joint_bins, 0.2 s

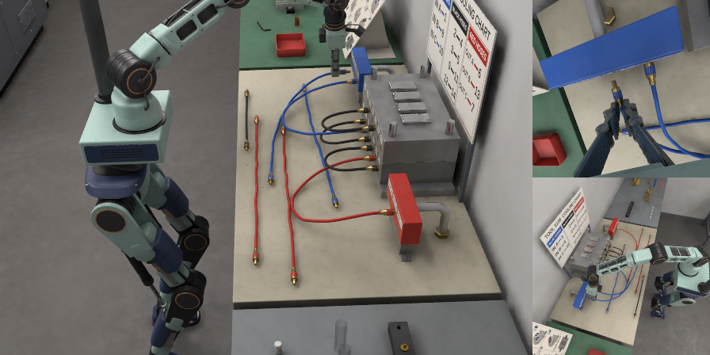R joints -34 60 -10 52 20 61 21, 626 386 95, 6 21 -98, 0 -98 -21, 9. Torso joints 386. Base. Camera 384 -1483 1095, 0 79 -61, 100 -2 -3

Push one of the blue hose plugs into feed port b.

131 135 128 114 128 138 129 0 128 128 128 128
